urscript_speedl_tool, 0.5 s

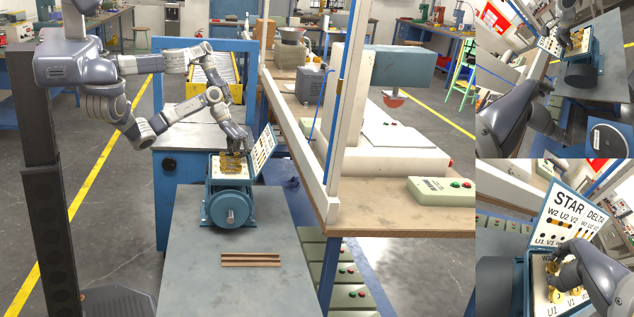R 28 639 1425, -1 100 1, 87 2 -49, 28, tips 15 26 124, 24 69 125, 6 68 125, -10 42 56, -22 42 51. L -75 539 1749, 0 100 0, -67 0 74, 96, tips 15 12 123, 21 -106 124, 4 -106 125, -13 -107 122, -28 -104 102. Base. Camera 1631, 2 42 91, 100 -5 0

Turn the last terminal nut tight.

speedl(in_tool([-0.002, 0.001, 0.000, 0.01, -0.02, -2.14]), a=5) # right
rq_move(176) # right
set_thumb([0.000, -0.003, 0.000]) # right
set_index([0.000, 0.000, 0.000]) # right
set_middle([0.000, 0.002, 0.000]) # right
set_ring([0.000, -0.006, 0.012]) # right
set_little([-0.002, -0.001, 0.011]) # right
speedl(in_tool([0.000, -0.001, 0.000, 0.00, 0.00, 0.00]), a=5) # left
rq_move(0) # left
set_thumb([0.000, 0.000, 0.000]) # left
set_index([0.000, 0.000, 0.000]) # left
set_middle([0.000, 0.000, 0.000]) # left
set_ring([0.000, 0.000, 0.000]) # left
set_little([0.000, 0.000, 0.000]) # left
set_base([0.000, 0.000, 0.000])
